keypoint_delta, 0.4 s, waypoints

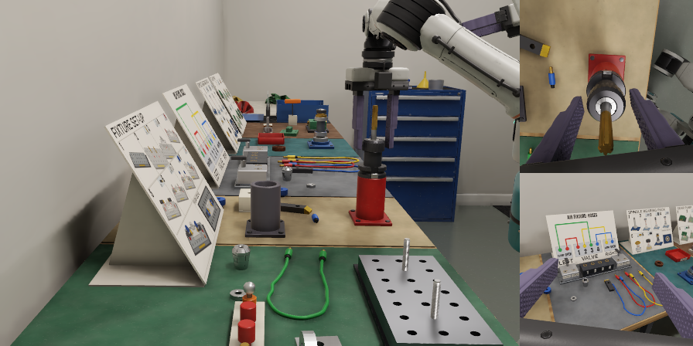R 510 -43 1448, -85 29 43, 47 8 88, 128. L 256 200 1183, 1 100 0, 98 0 18, 63. Base. Camera 380, 0 22 97, 100 -1 0

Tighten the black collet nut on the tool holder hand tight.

R500500500 L500500500456500491546500508 B500500500
